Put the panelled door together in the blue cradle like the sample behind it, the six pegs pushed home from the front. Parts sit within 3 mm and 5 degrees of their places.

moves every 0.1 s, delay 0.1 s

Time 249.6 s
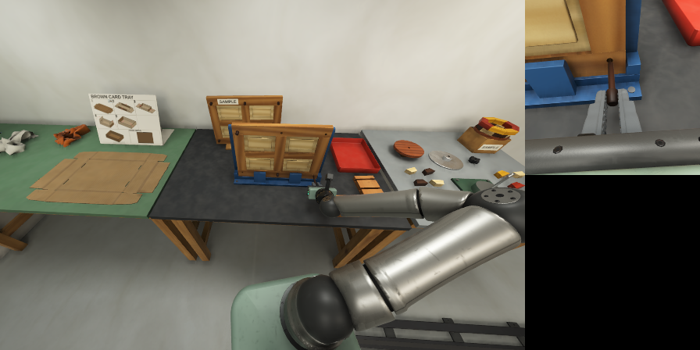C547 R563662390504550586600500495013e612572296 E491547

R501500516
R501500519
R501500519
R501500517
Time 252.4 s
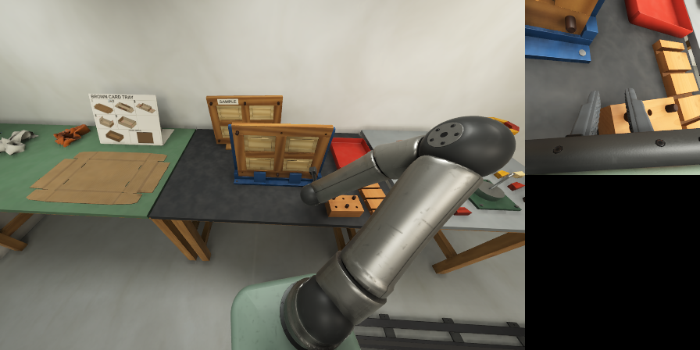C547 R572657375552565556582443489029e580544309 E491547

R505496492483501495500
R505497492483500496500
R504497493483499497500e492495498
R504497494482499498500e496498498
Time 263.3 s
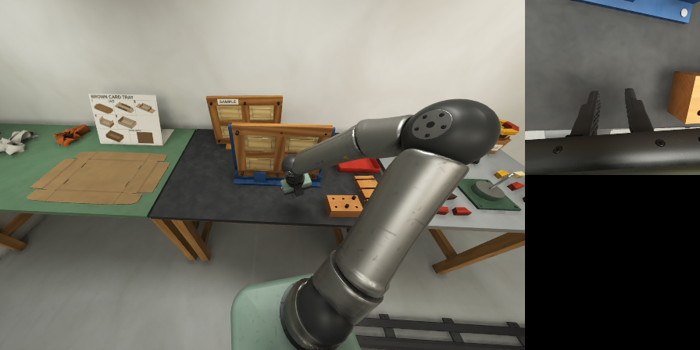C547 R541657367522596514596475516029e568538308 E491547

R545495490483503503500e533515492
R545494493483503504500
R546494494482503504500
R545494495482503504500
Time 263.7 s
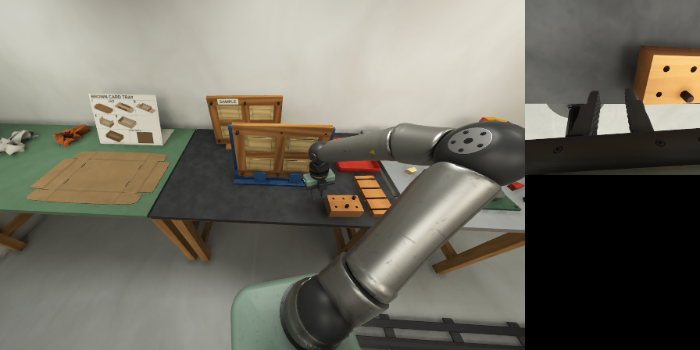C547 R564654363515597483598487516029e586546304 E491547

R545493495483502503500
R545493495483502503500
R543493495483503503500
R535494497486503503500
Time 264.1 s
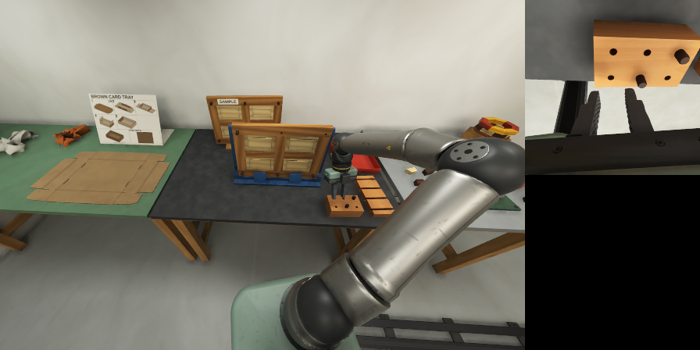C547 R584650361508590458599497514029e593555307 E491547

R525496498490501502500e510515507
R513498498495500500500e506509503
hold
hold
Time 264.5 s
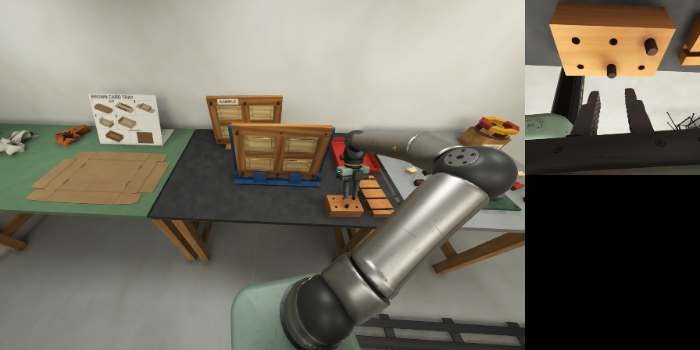C547 R591649360506586449599501513029e596559309 E491547

R500500501
R500502500
R500509497
R501517495
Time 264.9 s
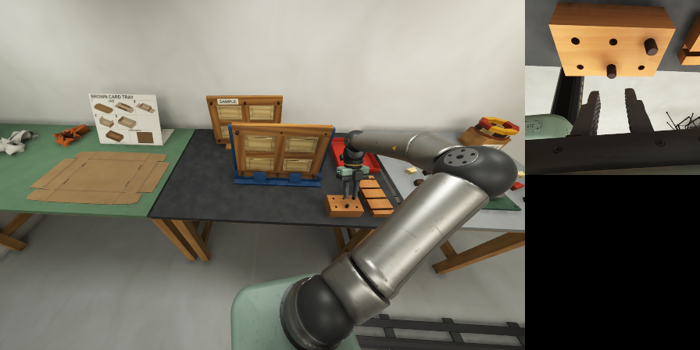C547 R591651360507586450599500513029e596559309 E491547

R501520495
R500520496
R500518497
R501515498
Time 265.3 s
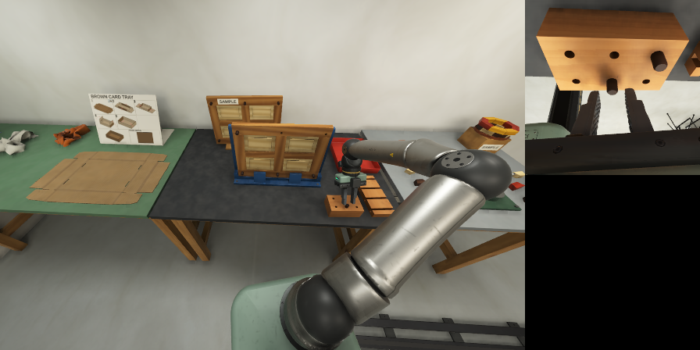C547 R592659358507586450599500513029e598563310 E491547

R500509499
hold
hold
R500500500500501500471
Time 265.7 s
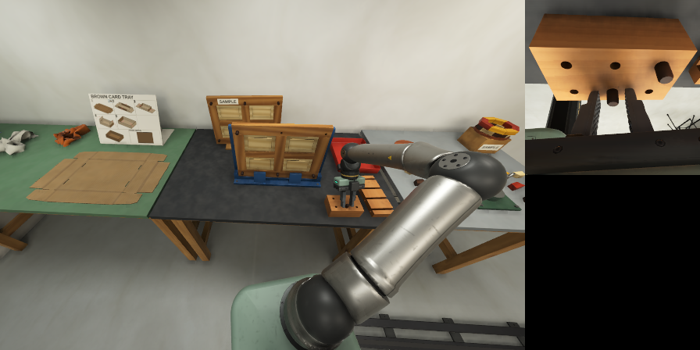C547 R592662357507586450599500513029e599564311 E491547

hold
hold
hold
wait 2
R500486500
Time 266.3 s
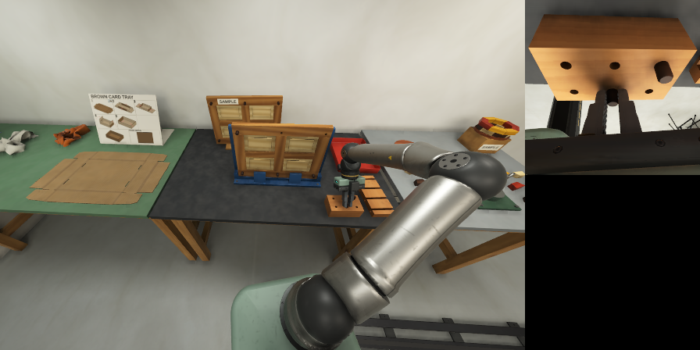C547 R592662357506586450599500512013e599564311 E491547

R500471500
R500464500
R499464501501499500500e492482488
R491468504505497497500e489479486
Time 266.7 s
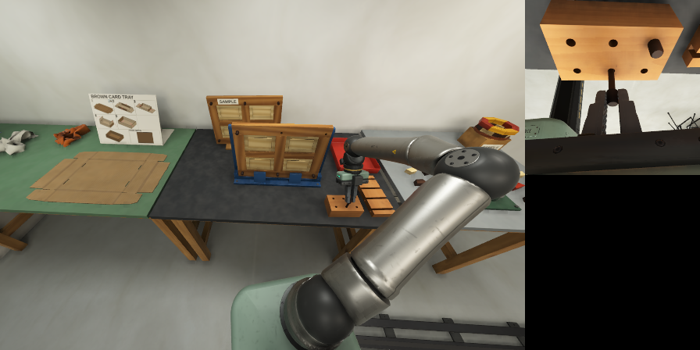C547 R592651358506586450599500512013e596558308 E491547

R483475507510496495500
R477482510513495493500
R475486510515494493500
R474487511516493493500
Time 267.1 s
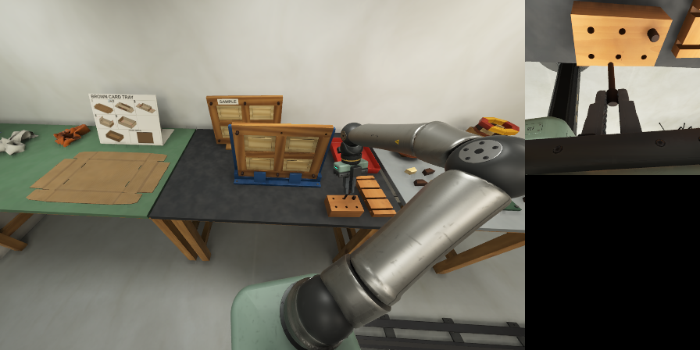C547 R583639361517592466598489519013e586544300 E491547

R475487511515493493500
R474487512515494493500
R474486512516494493500
R474486511515493493500
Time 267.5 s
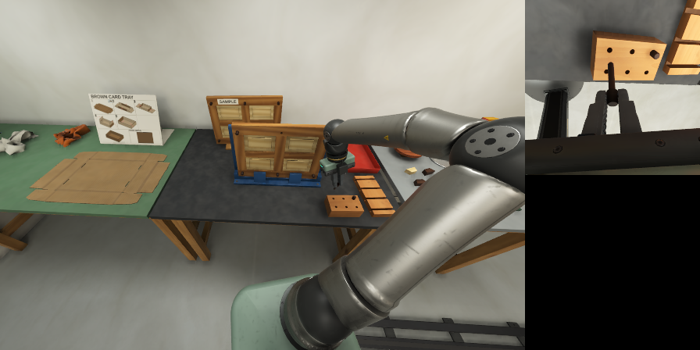C547 R572633366530595491593473524013e574534293 E491547

R475486511515493493500e472483486
R475486512515494493500
R474485511515494493500
R473485511516493493500
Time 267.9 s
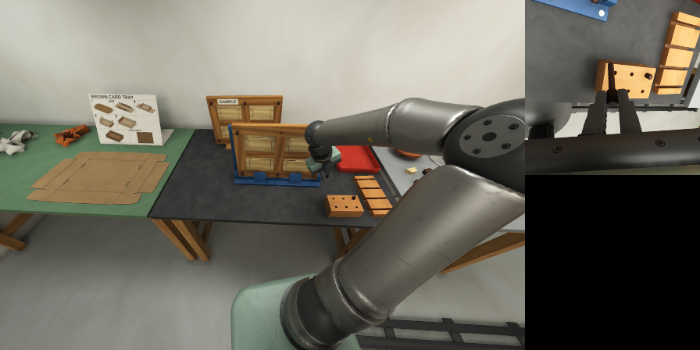C547 R560627371540590516587457525013e560527287 E491547

R473485511516493493500
R473484511515493493500
R473484512515494493500
R473484511515494493500
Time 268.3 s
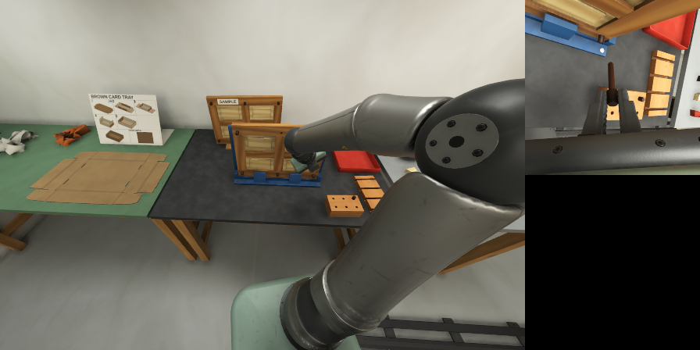C547 R548620376547578541579442521013e544522281 E491547

R473484511516493493500
R473483510516493493500
R473483510515494493500
R473483511515494492500
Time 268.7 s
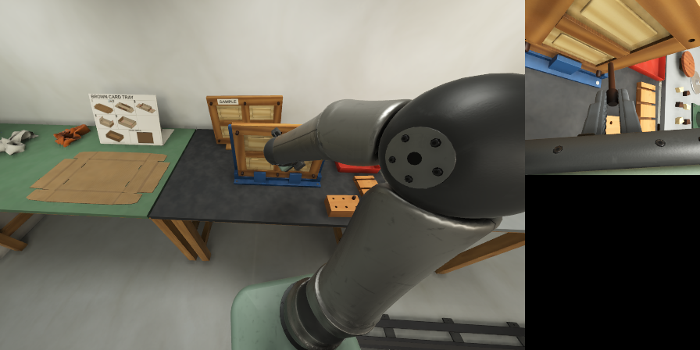C547 R536612381549560563570430513013e537521279 E491547

R473483511515493492500
R472483510515493493500
R473484510515494493500
R481488512511496495500e513509529
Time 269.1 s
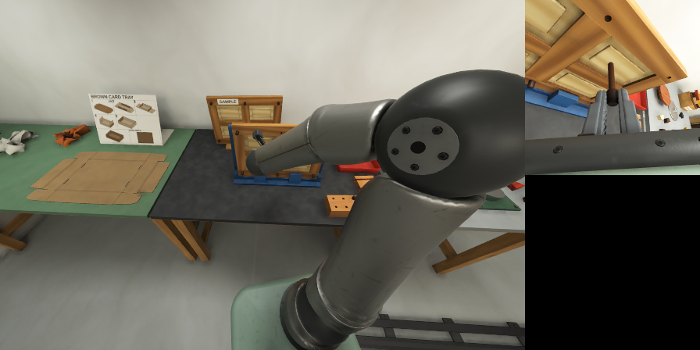C547 R525606385548541578562421504013e539522285 E491547

R490493514506497497500
R496497511503498499500
R497499506502499499500
hold
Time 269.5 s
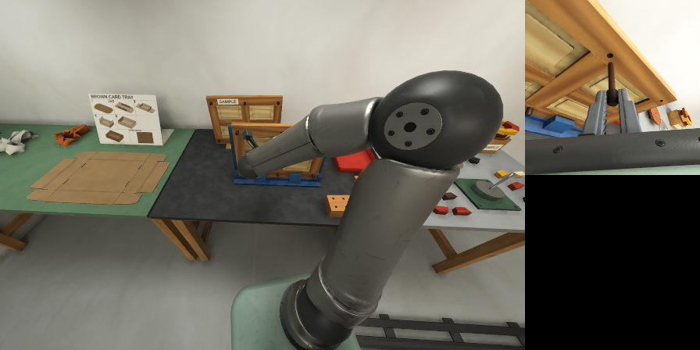C547 R519602390546529584557418497013e544526296 E491547

R500500501
hold
hold
R500499501500501500500
R500499503
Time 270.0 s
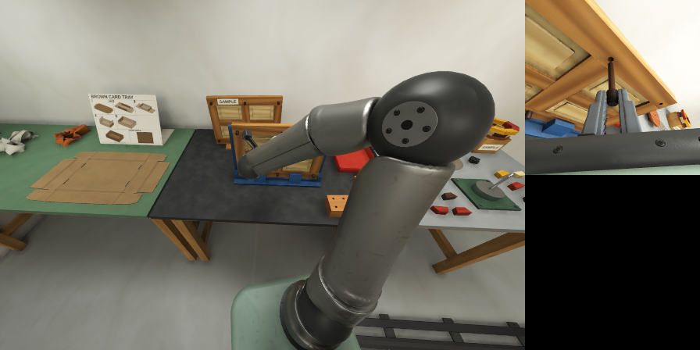C547 R519602391546528584557418497013e544526297 E491547

R501500508
R501500512
R501500516
R501500519500500501500
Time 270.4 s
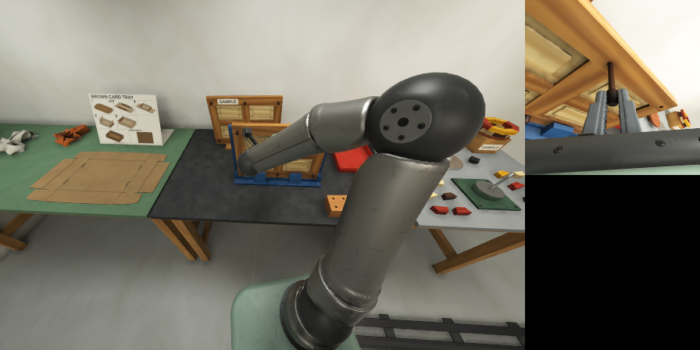C547 R519602395546528584557418497013e546528301 E491547

R501500519
R501500517
R501500514
R501500511
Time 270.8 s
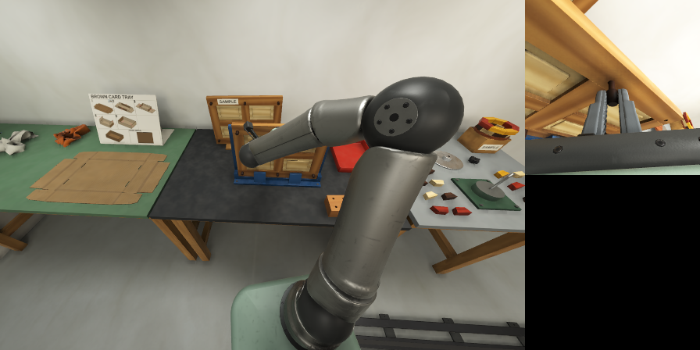C547 R520602403546529584557418497013e548531307 E491547

R500500506
R500500502
hold
hold
R500500502500500500511
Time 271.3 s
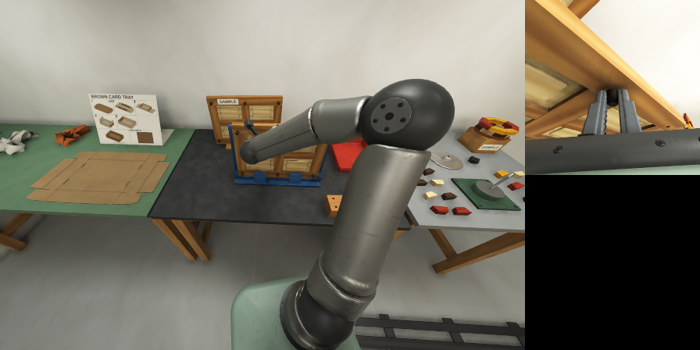C547 R520602405546529584557418497013e548531308 E491547

hold
hold
hold
R501501493e502498496
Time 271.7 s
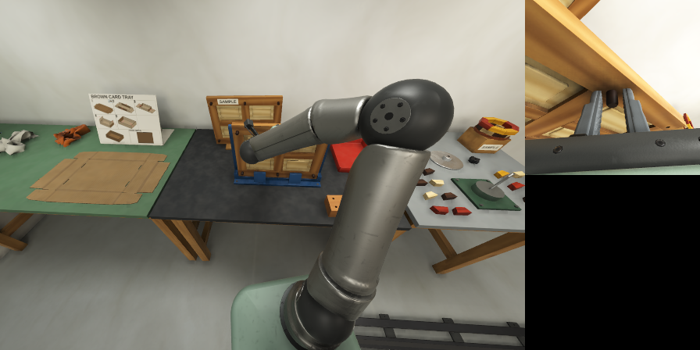C547 R519602405546529584557418497023e548531308 E491547

R501501480e499493486
R508505472497502502500
R522513471492505506500
R535520477488507508500
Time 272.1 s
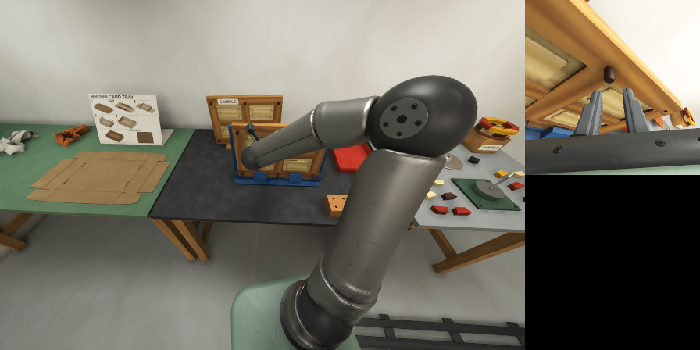C547 R524605395548536580561421499024e547527298 E491547

R542524483487508508500e506494478
R545526488487509509504e511498486
R546526490488509509500e513499490
R546525490488508509500e516501494
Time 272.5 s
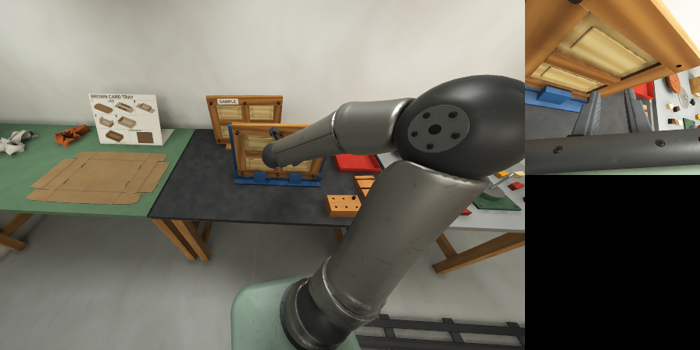C547 R541614389551554567570429505028e549525292 E491547

R545525491487508509500e521504497
R546525491487508509500e525507501
R545525491488508509500e528509503
R545525491488508509500e531512504
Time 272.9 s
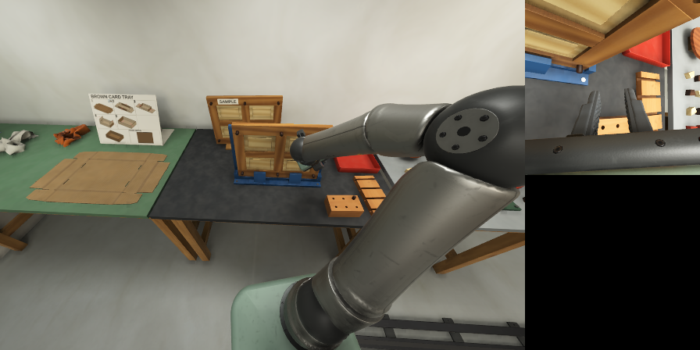C547 R565627384549574546581442508028e562528291 E491547

R545524491488508508500e534515505
R544524490488508508500e536518506
R541523491488508509500
R538521491487508509500
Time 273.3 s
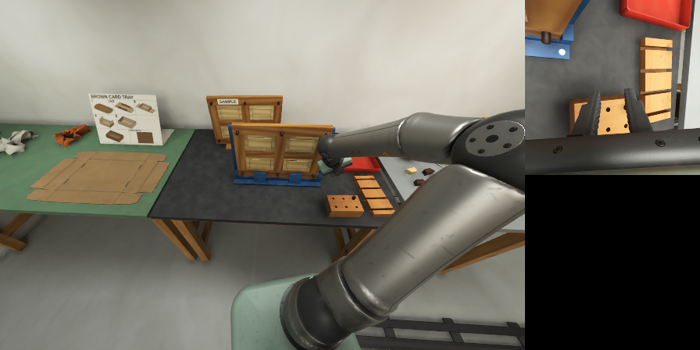C547 R584638380542587525589455507028e577536293 E491547

R533518492487508509500
R529516492487509509500
R525514493487509509500
R520512494488508509500
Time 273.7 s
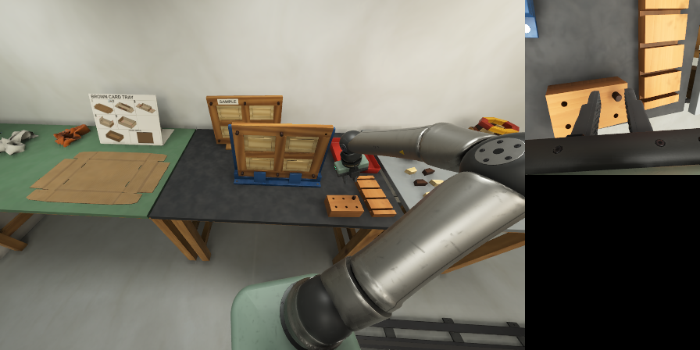C547 R597645377531595501595469503028e590546297 E491547

R516509494488508508500
R511507494487508508500
R507505495487508509500
R504503496487508509500
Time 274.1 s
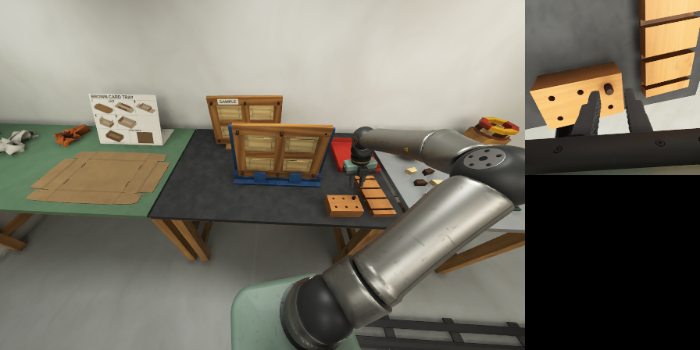C547 R603649374516597479598483495028e596555303 E491547

R502501496487509509500e510522516
R500501496488509509500e509523516
R501501496488508509500
R500501497488507508500
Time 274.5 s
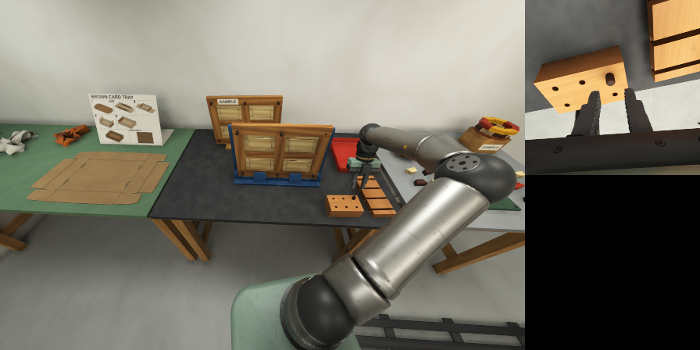C547 R603649372498592460599495484028e600565311 E491547

R501501497489506507500
R501500498493505505500
hold
R500500500499500500500
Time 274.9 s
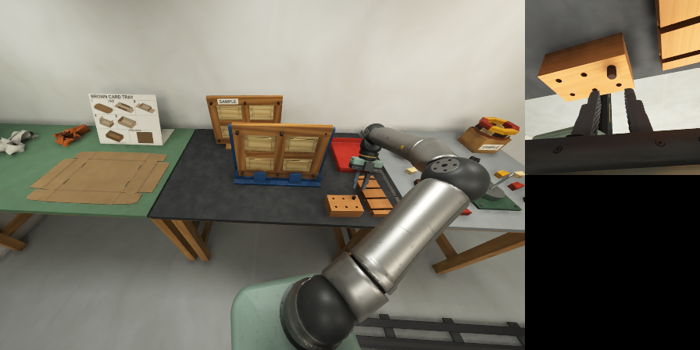C547 R603649372488586451597501478028e601570314 E491547

hold
R500500500
R499505497
R499514494
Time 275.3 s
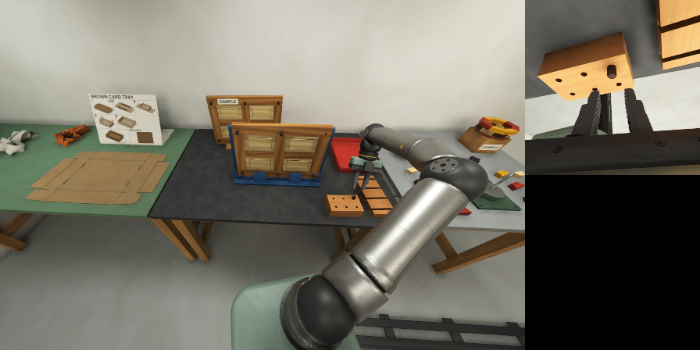C547 R603649371489586450598500478028e601571315 E491547

R499519494
R499520495500500499500
R499519497
R499517497
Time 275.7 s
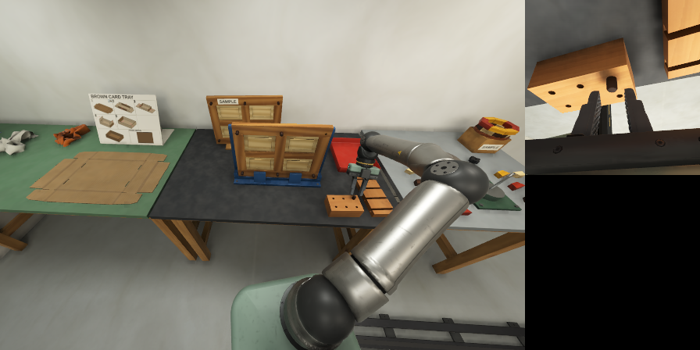C547 R603658369489586450598499478028e603573315 E491547

R499513498
R500506499
hold
R500500501500500500472
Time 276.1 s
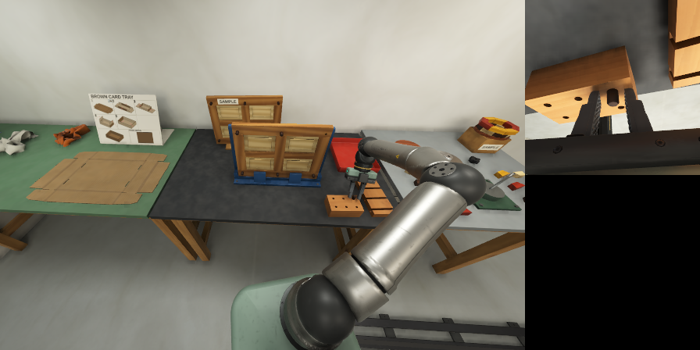C547 R603662368489586450598499478028e603575315 E491547

hold
R500500500
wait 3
R500485500
R500471500
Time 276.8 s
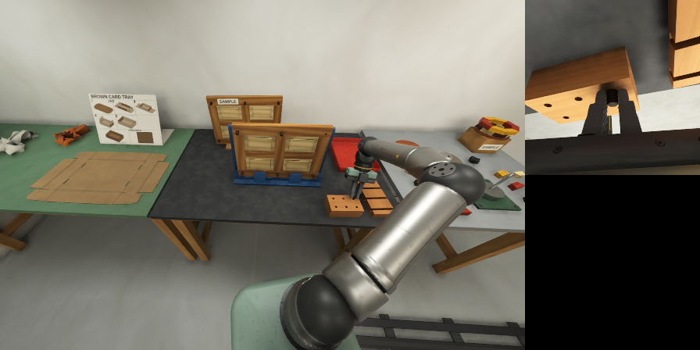C547 R603661368489586450598499478013e603573314 E491547

R500464500
R500464500501499500500e495483491
R496468501505497497500e494479488
R492476503509494494500
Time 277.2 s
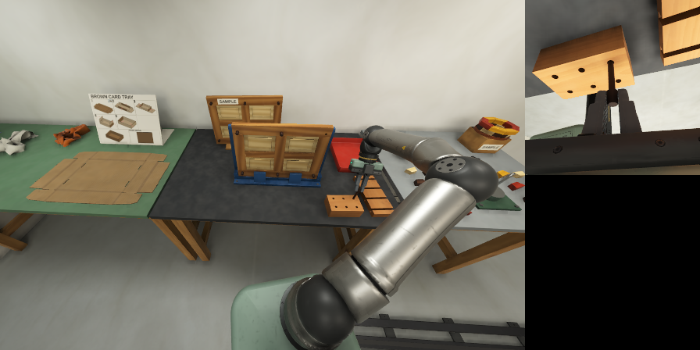C547 R603646369491587452598499479013e600565310 E491547

R489483505511492492500
R489487505512492491500
R488488505513492491500
R488488506513492491500
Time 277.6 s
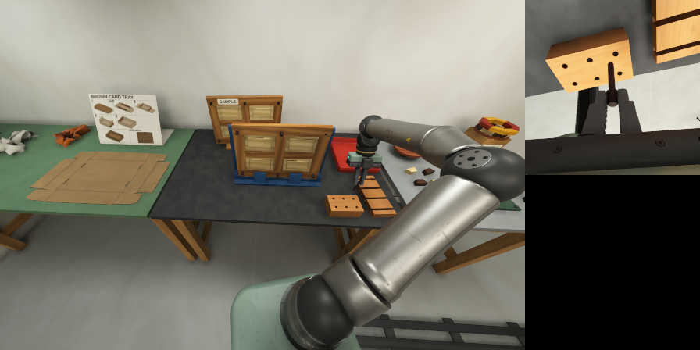C547 R598638371507594468599489490013e594552303 E491547

R488488506513491491500
R488488506513491491500
R488488505513492491500
R488487506513492491500
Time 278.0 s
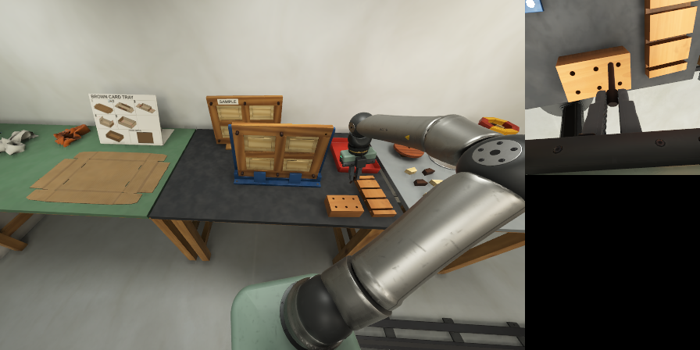C547 R592633373524597490597476500013e586541295 E491547

R488487506513491491500
R488487506513491491500
R487486506513491491500e475481482
R487486506513492491500e473482482
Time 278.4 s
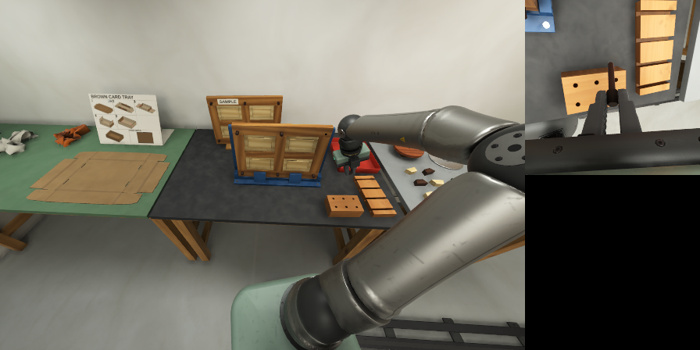C547 R587627376537592513592462506013e575532287 E491547

R488486506513492491500e469483483
R487485506513491491500e464483484
R487485506514491491500e460484485
R487485506514492491500
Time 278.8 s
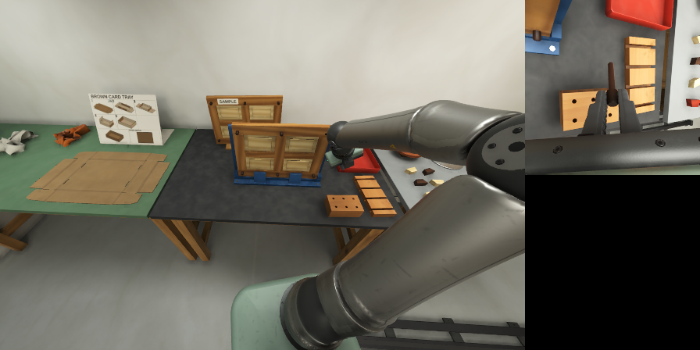C547 R581620379546581537585447509013e559525279 E491547

R486485506513492491500
R486484505513492490500
R486484505513491490500
R486485505513491491500
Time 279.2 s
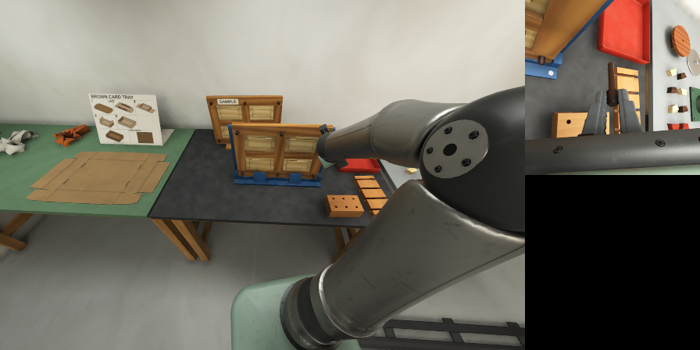C547 R575613381551563558575434507013e537521275 E491547

R486485505513492491500
R485484505513492491500
R484484505513491491500
R485484506513491491500
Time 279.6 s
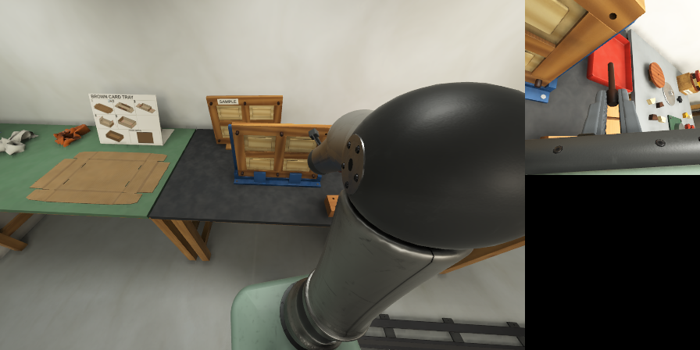C547 R568607383550543575564423502013e525521273 E491547

R489488510510494493500
R494493512506496496500
R498496510
R498498506501499499500
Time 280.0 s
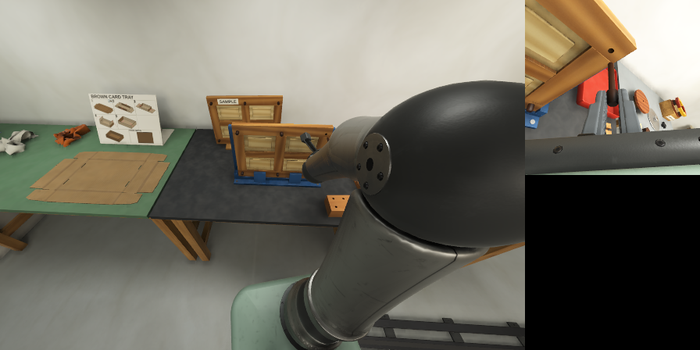C547 R564603386546530583557418497013e531521274 E491547

R499499503
hold
hold
hold
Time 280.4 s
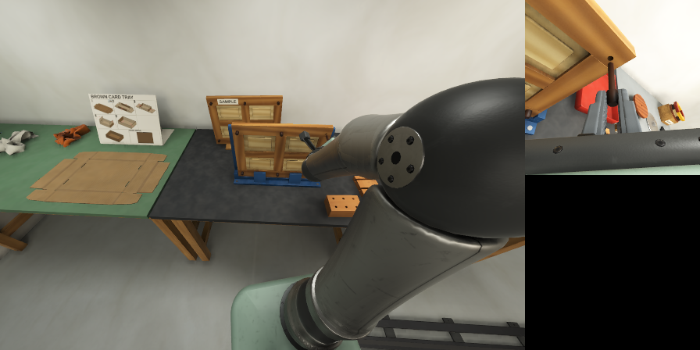C547 R564602388546529584557418497013e535521275 E491547

R501501502
R501500505
R501500509
R500500512500500501500
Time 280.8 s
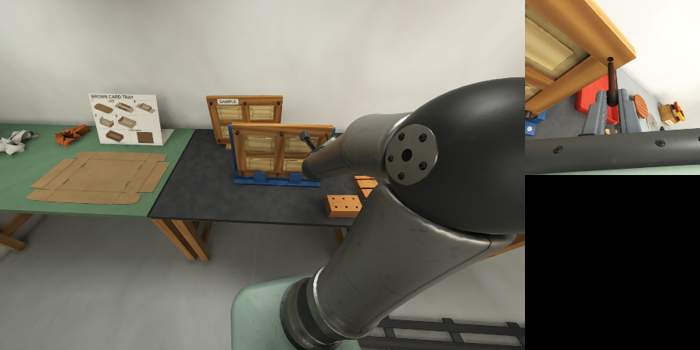C547 R564602389546529584557418497013e538521276 E491547

R501500516
R501500518e534508516
R501500519
R501500518
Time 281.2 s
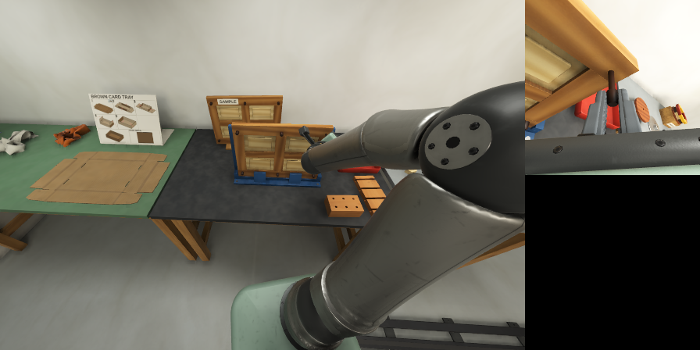C547 R564602397546529584557418497013e554524283 E491547

R501500515
R501500511
R500500506
hold
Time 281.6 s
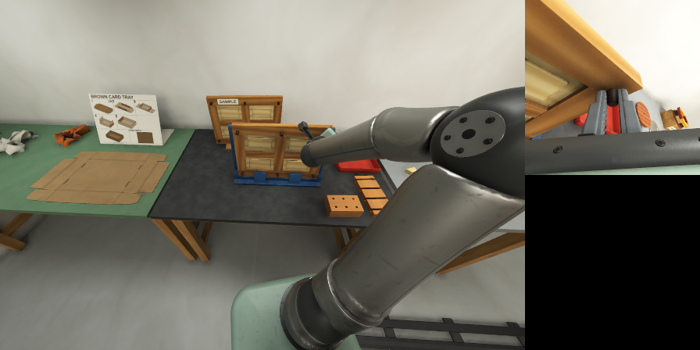C547 R565602403546529584557418497013e558526288 E491547

hold
R500500502500499500511
hold
hold
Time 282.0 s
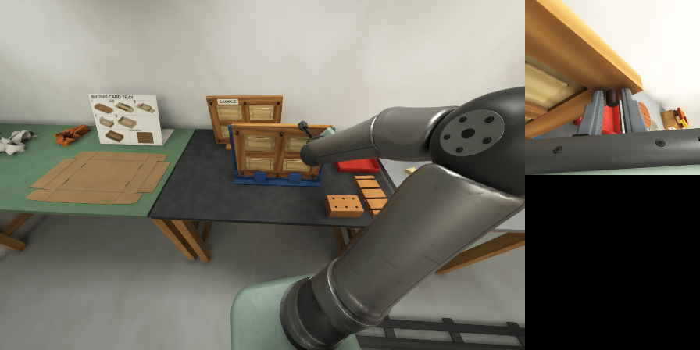C547 R565602403546529584557418497024e558526288 E491547

hold
R500500495
R500499483
R499496475
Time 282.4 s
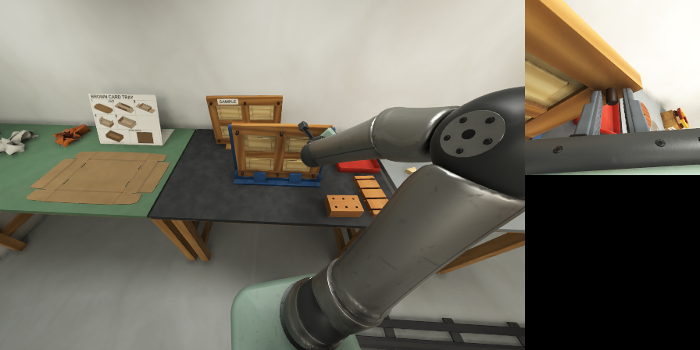C547 R565602399545529584557418497024e554525284 E491547

R498492474
R498491476
R498490475e418497474
R498486471e420505469
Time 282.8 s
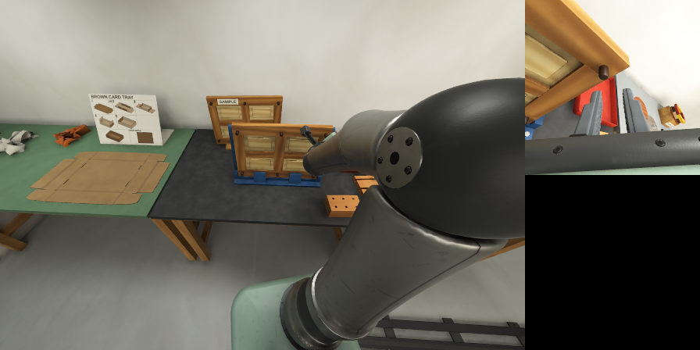C547 R564598388545529584557418497024e525521272 E491547

R498481467
R499483471
R500489481
R501495491
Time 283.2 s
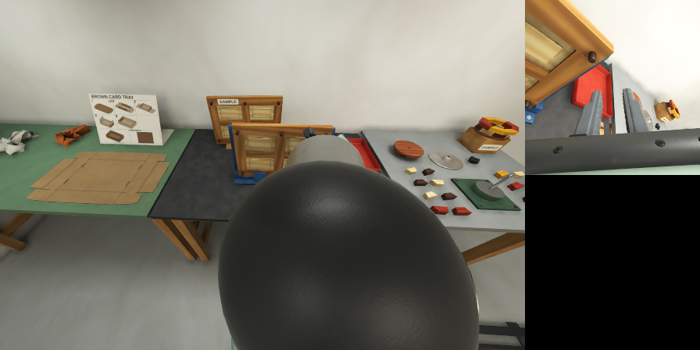C547 R563591376545529584558418497024e506524258 E491547

hold
hold
hold
hold
